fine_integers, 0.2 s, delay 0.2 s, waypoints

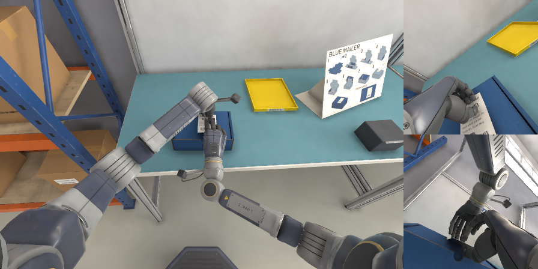R 550 -23 1013, 92 4 -38, 38 -9 92, 30, tips 15 23 124, 24 69 125, 6 68 125, -10 40 66, -21 39 60. L 629 -33 995, 3 -9 -100, -100 -1 -3, 10, tips 15 -33 124, 21 -59 125, 4 -58 125, -12 -60 122, -28 -62 109. Base. Head 0 52. Camera 108 0 1535, 62 0 -79, 0 -100 0
54978,-2283,101292,15599,14624,10857,3008,1545,2317,12406,2369,6854,12541,628,6796,12477,-972,3987,6617,-2146,3882,5997,62908,-3306,99498,21957,-21866,1275,993,1494,-3349,12441,2138,-5872,12508,413,-5811,12493,-1218,-5978,12161,-2764,-6188,10949,0,0,0,33,9028

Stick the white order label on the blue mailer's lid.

52789,-2134,101162,15609,14624,10870,3308,1703,2065,12427,2367,6861,12539,632,6801,12473,-976,3978,6619,-2126,3881,6000,62887,-3295,98979,21904,-21810,1208,1343,1496,-3457,12439,2141,-5890,12514,407,-6646,12902,-1220,-5973,12163,-2759,-6185,10951,-4,-21,-1,24,9024
